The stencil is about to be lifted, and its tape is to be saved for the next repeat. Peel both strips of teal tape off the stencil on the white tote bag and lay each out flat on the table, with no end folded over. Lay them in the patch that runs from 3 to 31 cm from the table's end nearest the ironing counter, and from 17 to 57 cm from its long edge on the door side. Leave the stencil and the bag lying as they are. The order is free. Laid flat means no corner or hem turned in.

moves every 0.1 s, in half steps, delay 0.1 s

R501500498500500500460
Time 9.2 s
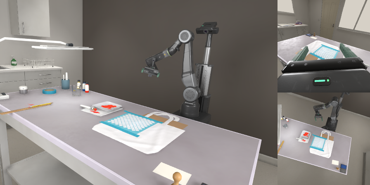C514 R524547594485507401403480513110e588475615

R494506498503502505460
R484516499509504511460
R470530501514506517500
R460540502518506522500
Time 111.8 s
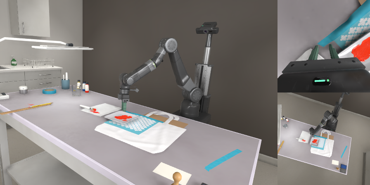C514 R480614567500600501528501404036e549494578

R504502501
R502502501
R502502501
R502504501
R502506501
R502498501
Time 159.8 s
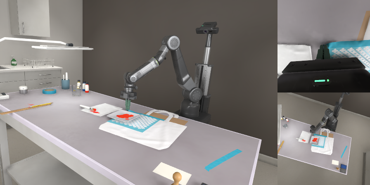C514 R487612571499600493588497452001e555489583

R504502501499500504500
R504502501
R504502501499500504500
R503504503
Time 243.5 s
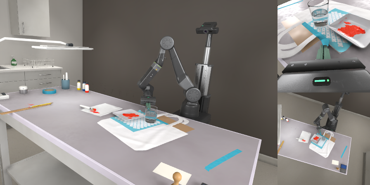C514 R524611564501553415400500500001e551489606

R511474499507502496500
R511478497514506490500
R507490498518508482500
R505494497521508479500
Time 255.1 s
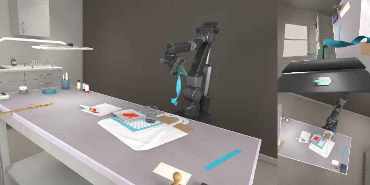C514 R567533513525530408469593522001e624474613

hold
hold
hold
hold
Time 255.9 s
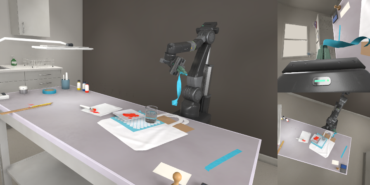C514 R567533513525530408469593522001e624474613

hold
hold
hold
hold
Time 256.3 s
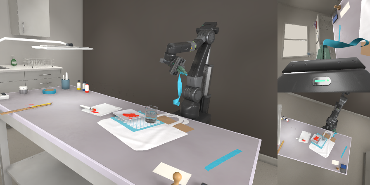C514 R567533513525530408469593522001e624474613

hold
hold
hold
hold
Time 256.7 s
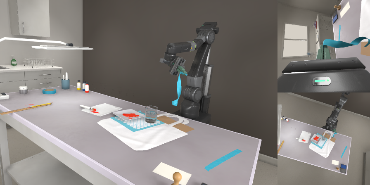C514 R567533513525530408469593522001e624474613

hold
hold
hold
hold
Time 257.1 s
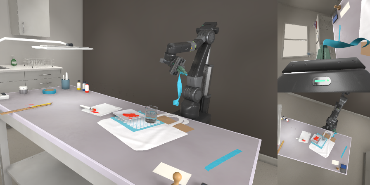C514 R567533513525530408469593522001e624474613

hold
hold
hold
hold
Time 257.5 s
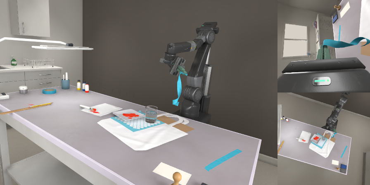C514 R567533513525530408469593522001e624474613

hold
hold
hold
hold
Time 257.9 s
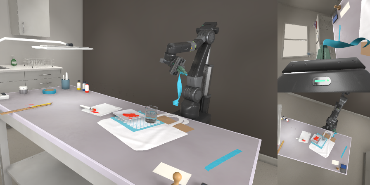C514 R567533513525530408469593522001e624474613

hold
hold
hold
hold
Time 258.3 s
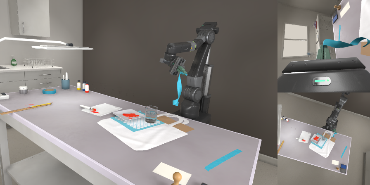C514 R567533513525530408469593522001e624474613

hold
hold
R503500497503494505500
R506500494505488510500
R510502488506482514500
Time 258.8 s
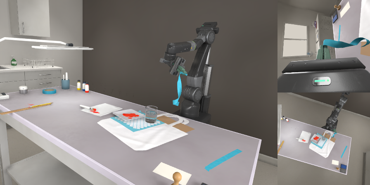C514 R568533513526531409467592522001e624474613

R512502487509478519500
R515502486510476522500
R515500486510476522500
R515500486510476522500
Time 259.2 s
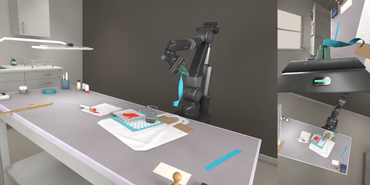C514 R570533510536542417450584521001e619473611

R515502486512476522500
R515502486512476522500
R513502485511476520500
R512502487510476522500
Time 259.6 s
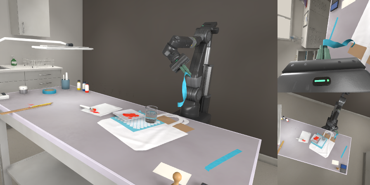C514 R573534507542554427436574518001e616473609

R512502487510474522500
R512500487512474522500
R512502487512476522500
R512502487510476522500
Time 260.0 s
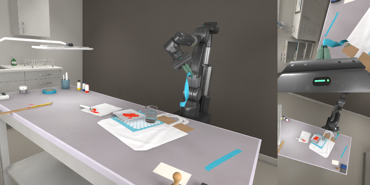C514 R576534504544568442421560510001e611472605

R512502487511474520500
R512502487508474521500
R513504485506472521500
R515504486504472520500
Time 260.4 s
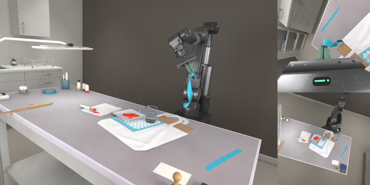C514 R578535501543579456411546497001e608472600

R515504484502472520500
R517504484501472517500
R517506484501470517500
R517506484501470519500
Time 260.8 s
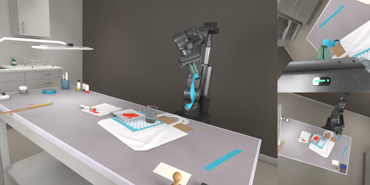C514 R582536497540586466408534479001e606473595

R515504484501470519500
R515504484502472520500
R515506484503472518500
R515506484501470517500
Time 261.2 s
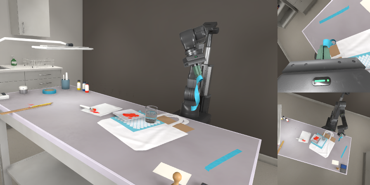C514 R584537494534591475410523462001e606473591

R515504484501470519500
R515504484501470519500
R515504484501470519500
R513506483502472520500
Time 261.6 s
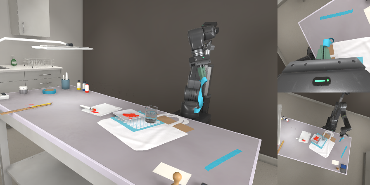C514 R588538489525596484420511441001e606474585

R513506483501472517500
R513504483498470514500
R513504485496468513500
R512504489493468510500
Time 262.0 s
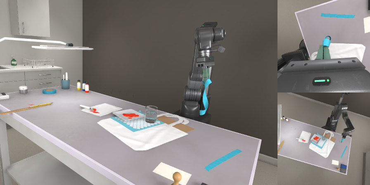C514 R591539485516598488434502425001e607475581

R509506490490468505500
R509506490489468503500
R509504490488466505500
R511504491486466504500
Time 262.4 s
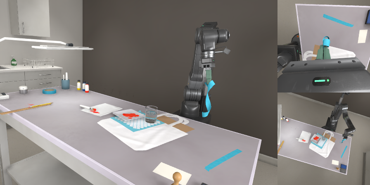C514 R593541483514598486451494413001e608475581

R511504491487468502500
R511504491489468503500
R509506490489468503500
R509506490489468503500
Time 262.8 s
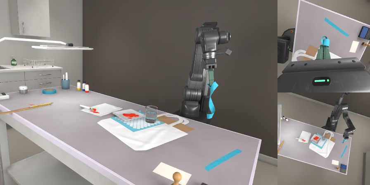C514 R595542480516597481475485404001e608474581

R509504490488468505500
R511504491488468505500
R511504491487468502500
R511506491487468502500
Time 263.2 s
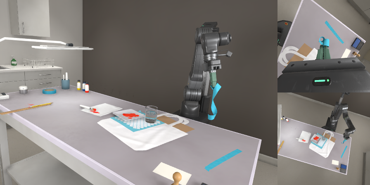C514 R598543477518595476502475403001e608475581

R509506492484470506500
R509506492479474506500
R507504492475478507500
R507506492472482508500
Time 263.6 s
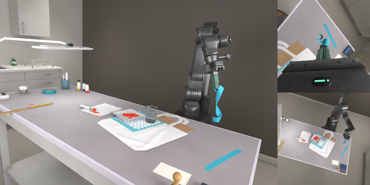C514 R600545475520592468523463410001e608474584

R507506490470484510500
R507504492468486509500
R507504492468486509500
R506504494470486510500
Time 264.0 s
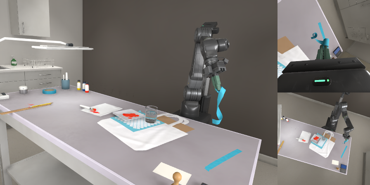C514 R601546473519585450536447423001e609473591

R507504492470486510500
R507504492470484508500
R507506492469484507500
R509506490467488505500
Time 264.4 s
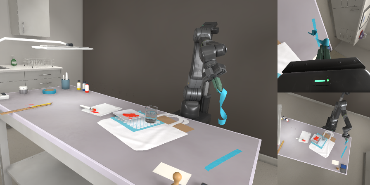C514 R603547470520573435548435441001e609473595

R511506493469492499500
R509506492471498491500
R507508490476504484500
R509510490477508480500
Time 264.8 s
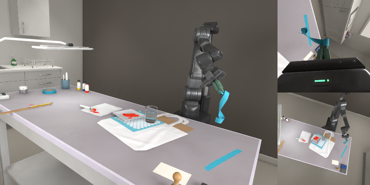C514 R605549468523556421548423459001e609473596

R509510492479510479500
R509508492480510477500
R507506492482508478500
R506504494484506483500
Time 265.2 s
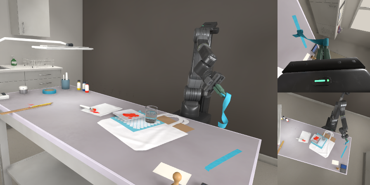C514 R607551466524540412533411469001e608473593

R503502497487506488500
R502500499
R500498500497500497500
hold
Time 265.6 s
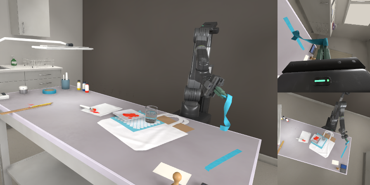C514 R607552465524531408526407475001e607473591

hold
hold
hold
hold
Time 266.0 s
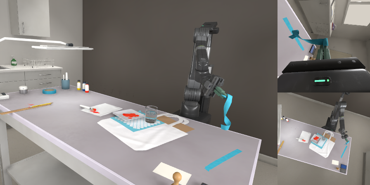C514 R607552465524531408525407475001e607473591

hold
hold
hold
hold
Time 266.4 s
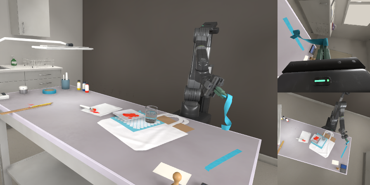C514 R607552465524531408525407475001e607473591

hold
hold
hold
hold
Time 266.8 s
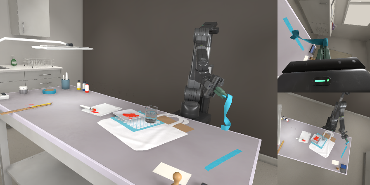C514 R607552465524531408525407475001e607473591

hold
hold
hold
hold
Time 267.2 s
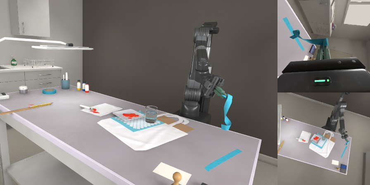C514 R607552465524531408525407475001e607473591

hold
R500498500506498506500
R502498501513494512500
R501494502518492518500
R499494502519490520500
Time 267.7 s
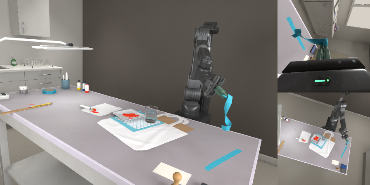C514 R608552465525538411531410470001e607473592

R500492500520490523500
R500496500522490523500
R500494500524492524500
R498496501525492522500
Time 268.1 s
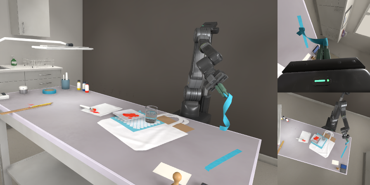C514 R608550465524558422550424458001e609473593

R498496499526492518500
R498498499529492515500
R499498502531492514500
R499500502531492514500
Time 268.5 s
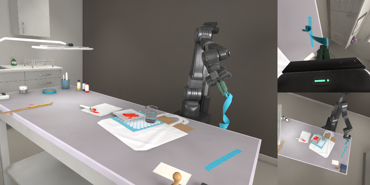C514 R608550465520576438561441447001e610473588

R499498502529492513500
R500498500529492513500
R499496502530494511500
R499496502532492512500
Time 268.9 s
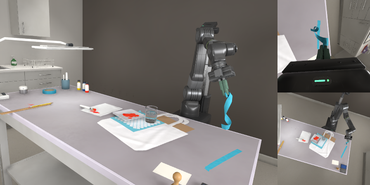C514 R608549465515589458568459439001e610475579

R499496504529490515500
R498498501524486518500
R499498502513480519500
R499500504505474518500
